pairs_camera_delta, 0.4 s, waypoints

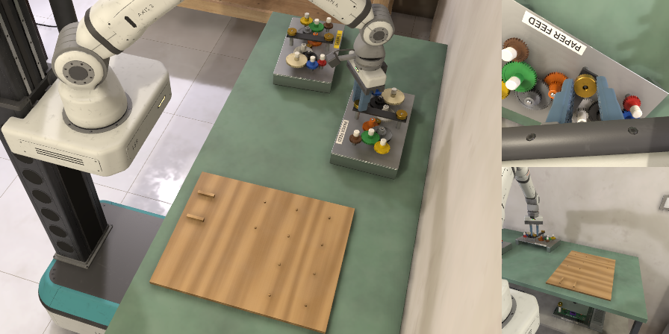R 267 -161 1379, 0 65 76, -29 -73 62, 25. Base. Camera 1893, 0 -65 -76

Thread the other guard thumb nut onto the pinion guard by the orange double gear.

position x=+0 y=+0 z=+0 rotation rx=+0.0 ry=+0.9 rz=+1.0 grip=+15
